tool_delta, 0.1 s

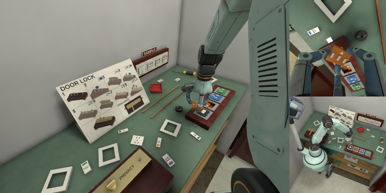R 235 437 495, -1 100 0, 23 0 97, 50, tips 0 -30 145, 30 17 146, -30 17 146. Base. Camera 547, -4 60 80, 100 6 0

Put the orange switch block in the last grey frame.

R462542501499499525485t500507497i486495496m514495496 B500500500
